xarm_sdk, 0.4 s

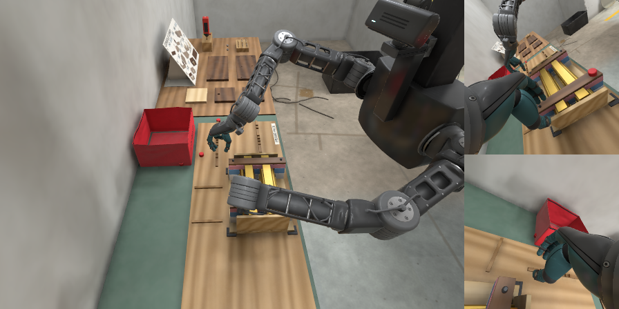R 636 -203 919, -1 3 -100, 83 -55 -2, 32, tips 15 23 124, 24 70 125, 6 70 125, -10 40 66. L 635 115 968, 0 0 -100, 24 97 -1, 36, tips 15 -21 124, 24 -72 125, 6 -73 126, -10 -41 66. Base. Camera 811 600 1698, -19 -68 -70, -96 28 -1
right.set_servo_cartesian([636.5, -203.2, 919.4, -178.7, -1.2, 56.3])
right.set_gripper_position(281)
right.move_thumb(15.0, 23.4, 124.3)
right.move_index(24.2, 70.2, 125.1)
right.move_middle(5.8, 70.0, 124.9)
right.move_ring(-10.3, 40.2, 66.2)
left.set_servo_cartesian([634.7, 114.7, 968.2, -179.7, -0.1, 166.0])
left.set_gripper_position(321)
left.move_thumb(14.8, -21.2, 124.3)
left.move_index(24.1, -72.4, 125.4)
left.move_middle(6.3, -72.7, 125.6)
left.move_ring(-9.9, -40.7, 65.6)
base.move(0.0, 0.0, 0.0)

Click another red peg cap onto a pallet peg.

right.set_servo_cartesian([663.3, -255.4, 906.1, -179.4, -0.5, 39.0])
right.set_gripper_position(285)
right.move_thumb(14.9, 22.7, 124.2)
right.move_index(24.3, 70.8, 125.5)
right.move_middle(5.8, 70.4, 125.0)
right.move_ring(-10.3, 40.2, 65.9)
left.set_servo_cartesian([634.8, 114.9, 968.3, -179.7, -0.1, 166.0])
left.set_gripper_position(320)
left.move_thumb(14.7, -20.6, 124.3)
left.move_index(24.0, -72.5, 125.4)
left.move_middle(6.3, -72.5, 125.5)
left.move_ring(-10.0, -41.0, 65.5)
